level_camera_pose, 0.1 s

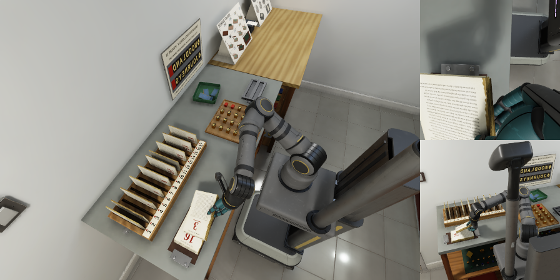R -22 757 219, -79 55 -27, 52 84 18, 10, tips 12 29 103, 17 52 104, 3 51 105. Base. Camera 887, -3 81 59, 100 4 0
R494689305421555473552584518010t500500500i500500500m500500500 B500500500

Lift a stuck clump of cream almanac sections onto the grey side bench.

R494689305421554473551584518000t501519492i500490496m501493497 B499492500
